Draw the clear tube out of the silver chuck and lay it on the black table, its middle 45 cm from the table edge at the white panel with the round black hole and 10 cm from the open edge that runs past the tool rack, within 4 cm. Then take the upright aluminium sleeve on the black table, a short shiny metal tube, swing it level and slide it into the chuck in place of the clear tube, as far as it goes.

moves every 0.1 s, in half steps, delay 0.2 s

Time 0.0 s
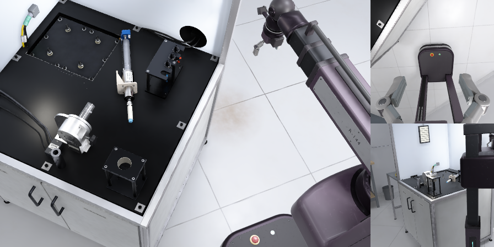C560 R585769478500600500593500537070e596721455

hold
R491500501500496500500
R477500499497488501500
R450500497497476503500
R421500493495464507500
R400500491493456508500
R387498490493448508500
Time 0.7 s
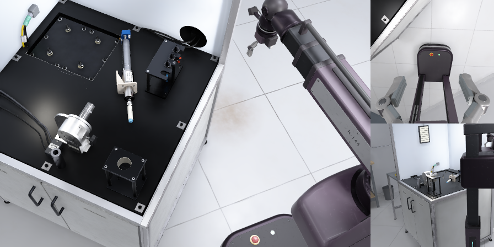C560 R577769477498600498587502549070e592721456

R383498491494446510500
R378498491495444513500
R380498492495444513500
R380496492494444515500
R378496491496444516500
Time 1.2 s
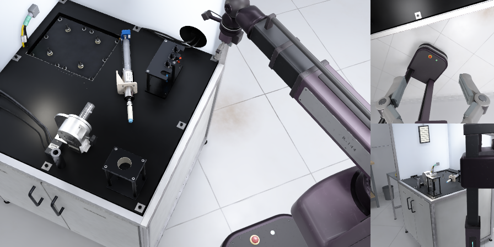C560 R546769475493599490552512584070e567721459

R381496490498446516500
R381496490498446516500
R380494492499446519500
R380494492499446519500
R380494492501446520500
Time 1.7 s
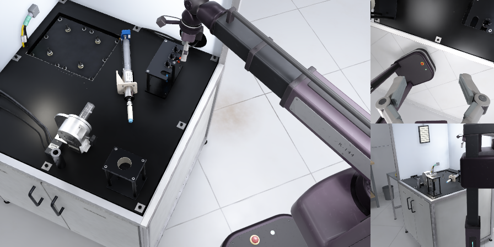C560 R513768472487597481501519598070e540721462

R380494492500448522500
R380492492500448522500
R381494490502448522500
R383492491504450523500
R380492492503448525500
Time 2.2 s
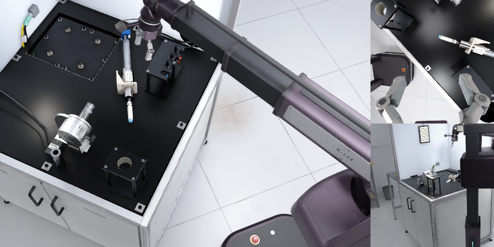C560 R483767469481594474454515588070e512721466

R380492492503448525500
R386492492505452524500
R395492492505456524500
R421492493503468519500
R448494496503478514500
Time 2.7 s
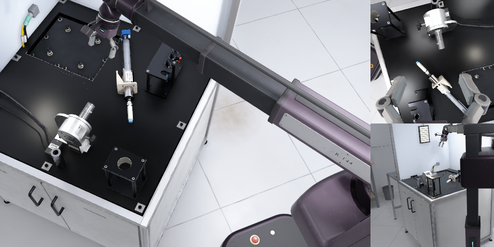C560 R448765466474590465415496552070e484721469

R473496498501488509500
hold
R500500500500500500500
hold
hold
R499502502
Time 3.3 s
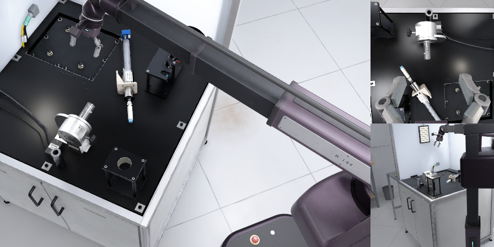C560 R438764465472589463409488539070e473721470

R499508502e499510502
R500518500e502518501
R500526500e502526501
R500534500e500534500
R500542500e500540500
R500548500e499544497
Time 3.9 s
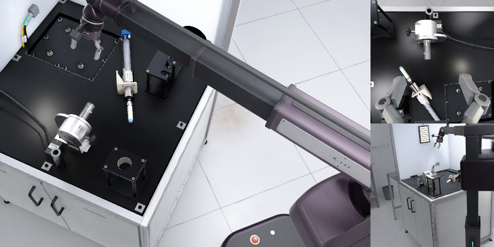C560 R438768466472588463409488539070e472724470

R500554500e497544497
R500556500e497544497
R500554500e499544497
R500556500e501544498
R500554500e500544500
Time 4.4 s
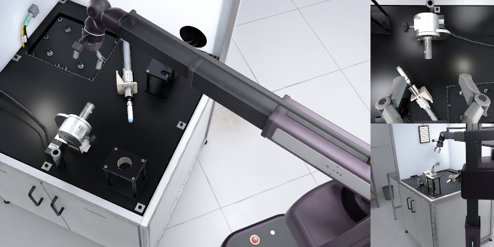C560 R438781466473589464409488539070e472736469

R500552500e500542500
R502552501e502542501
R502552501e500544500
R500552500e500544500
R500552500e498542499
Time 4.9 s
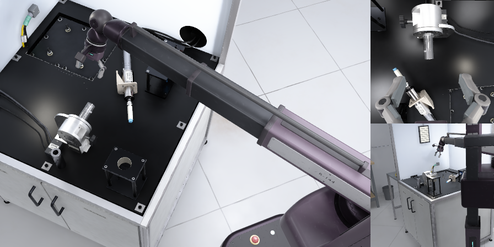C560 R438793466473589464409488539070e472749469

R500552500e498544499
R500554500e500544500
R500552500e500544500
R500552500e500544500
R500554500e498544499
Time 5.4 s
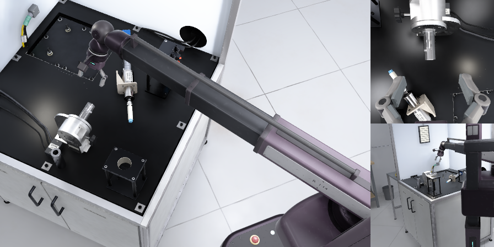C560 R438806466473589464409488539070e472761469

R500552500e500542500
R500554500e500544500
R499554502e500544500
R500552500e500542500
R500552500e500544500
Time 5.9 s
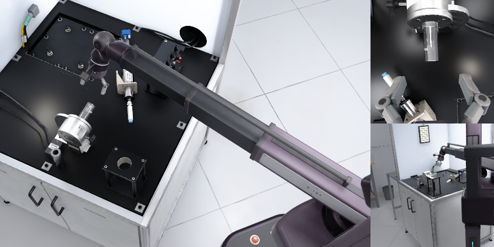C560 R438817466473589464409488539070e472774469

R500552500e500544500
R500552500e500544500
R500550500e502544501
R500542500e503544503
R502532501e503534503
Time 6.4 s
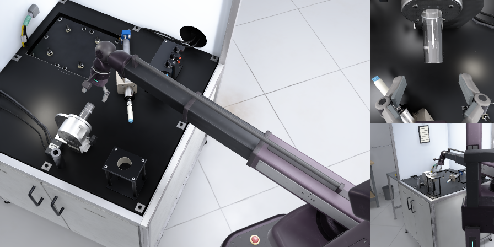C560 R438831466473589464409488539070e472786469

R502520501e502522501
R500508500e500510500
hold
hold
hold
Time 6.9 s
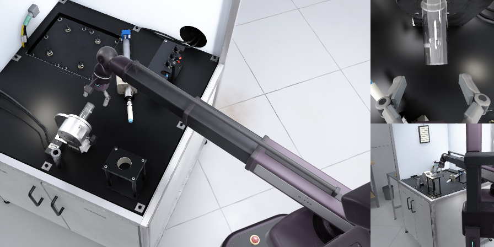C560 R438837466472588463409488539070e473794470

R496504498505500498500
R491508496510500497500
R484510487512502496500
R480510479516502493483
R480510470517502496500
R482506469516502498500
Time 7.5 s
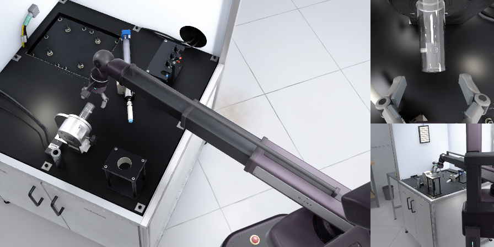C560 R435839464474592470409487539070e470794466

R489504474512502498500
R492502482
R497502492502500501500
hold
hold
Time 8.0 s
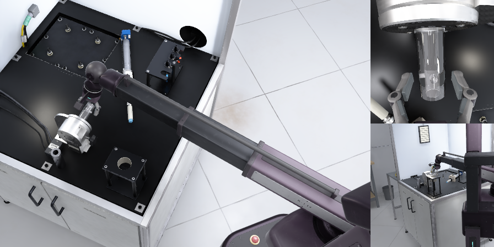C560 R432840457475595480409485539053e466794455

R500500500500500500460
R500500500500500500460
R500500500500500500460
R500500500500500500460
R500500500500500500466
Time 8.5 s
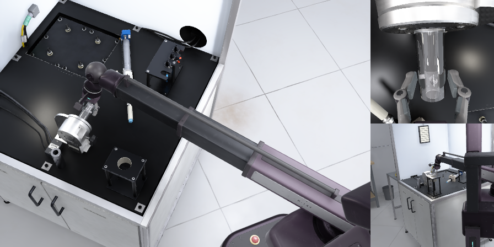C560 R432840457475595480409484539037e466794454

hold
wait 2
R502500505
R505500513
R512500529
R519500544
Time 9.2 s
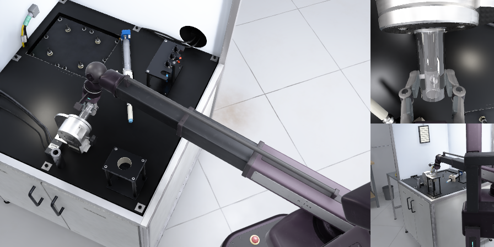C560 R432840457475595480409484539034e466794454

R524500557
R527500565
R535500568500504500500
R540500560499510497500
R557500534500526494500
